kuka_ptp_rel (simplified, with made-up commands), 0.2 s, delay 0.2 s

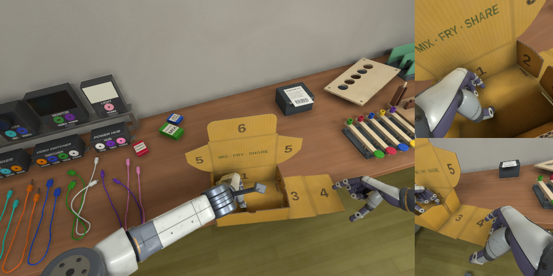R joints 69 67 -92 124 42 -23 93, 479 -118 34, -3 72 -69, 100 5 1, 60, tips 15 -4 125, 15 98 125, 6 44 74, -10 40 66, -22 39 60. L joints 93 56 -110 114 51 -45 81, 552 172 17, -1 -28 -96, -100 2 0, 30, tips 16 -16 124, 16 -80 126, 6 -43 72, -10 -41 64, -21 -40 58. Torso joints 590. Base. Camera 161 218 736, 68 5 -73, -8 -99 -14

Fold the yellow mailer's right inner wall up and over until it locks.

R: PTP_REL {A1 -7.05, A2 -2.07, A3 3.77, A4 -2.15, A5 -6.72, A6 1.31, A7 3.94}
R: GRIP(59.8)
L: PTP_REL {A1 0.11, A2 0.01, A3 0.03, A4 0.10, A5 0.07, A6 -0.12, A7 0.01}
L: GRIP(32.1)
L: SET_middle({middle_x 0.0, middle_y 0.0, middle_z 1.2})
